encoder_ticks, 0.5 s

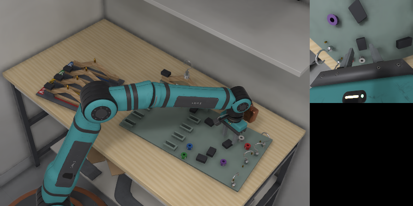R joints 48 18 87 0 75 -24, 576 -576 64, 0 0 -100, 40 91 0, 47. Camera -612 -798 1376, 65 32 -69, 46 -89 3
2597,2255,3037,2049,2899,1771,47

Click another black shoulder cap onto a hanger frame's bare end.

2595,2262,3067,2049,2863,1772,47
